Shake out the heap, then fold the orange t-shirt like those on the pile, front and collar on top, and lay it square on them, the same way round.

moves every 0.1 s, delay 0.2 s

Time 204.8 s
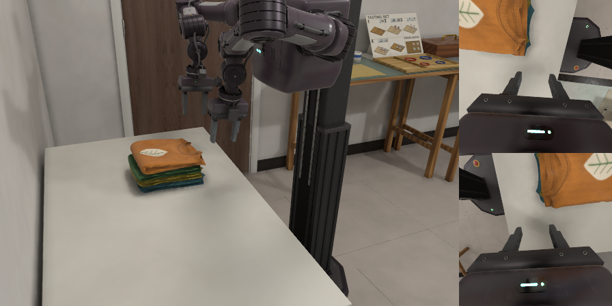C526 R473630595496599488408491461071e466555674 L500630538488599505592510539071e523529470

R491474514501500497500 L509475483502500496500
R490476513501500496518e513475511 L508477483502500496517
R489479511502500497500e508473505 L506480484502500497500
R488482509502500497500e505478502 L505483486502500497500
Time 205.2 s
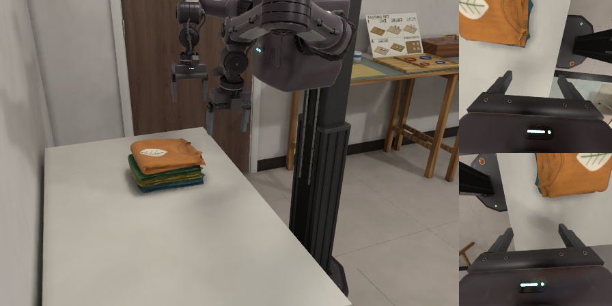C526 R469619601500600490408496461110e471546680 L503619531493600507592504539110e536524463

R492489506e503488500 L504490492
Re501495500
L501499500
hold
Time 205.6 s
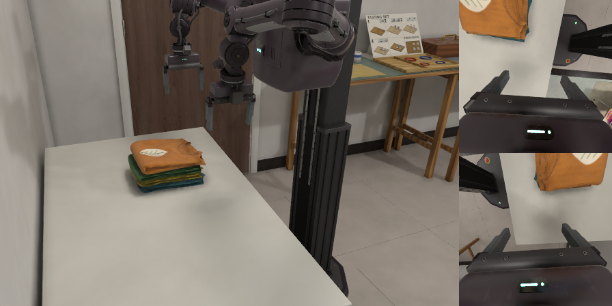C526 R465614604503600492408500461110e474540681 L505614527495600509592501539110e543524460

hold
hold
hold
hold
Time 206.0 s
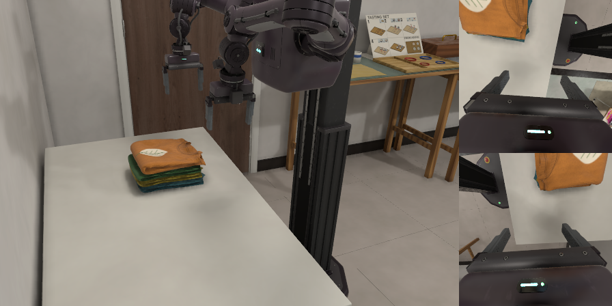C526 R465614604503600492408500461110e474540681 L505614527496600509592501539110e543523460

hold
hold
hold
hold
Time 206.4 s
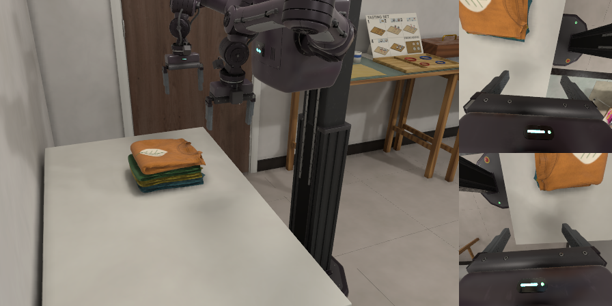C526 R465614604503600492408500461110e474540681 L505614527496600509592501539110e543523460

hold
hold
hold
hold
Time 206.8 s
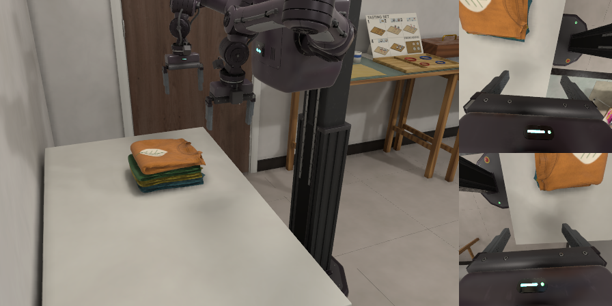C526 R465614604503600492408500461110e474540681 L505614527496600509592501539110e543523460

done
